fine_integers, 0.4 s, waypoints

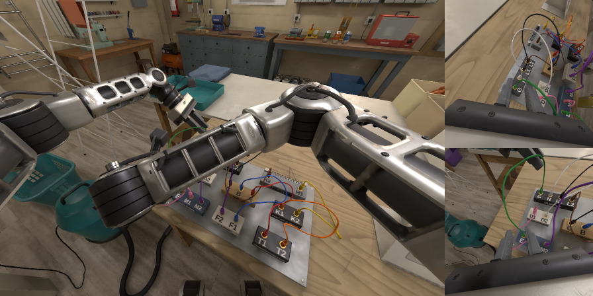R 351 137 964, 66 7 -74, 10 -99 -1, 26. L 551 70 963, -14 -65 -74, -98 20 1, 26. Base. Head 0 45. Camera 122 0 1292, 71 0 -71, 0 -100 0
35150,13686,96364,-28902,-1458,-11085,2568,55118,6986,96350,15827,-19398,6019,2563,0,0,0,16,7846

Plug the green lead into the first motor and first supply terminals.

34912,13297,107603,-27659,-4873,-10704,5984,55269,7470,107624,15801,-19382,5975,6151,9,2,-1,12,7845
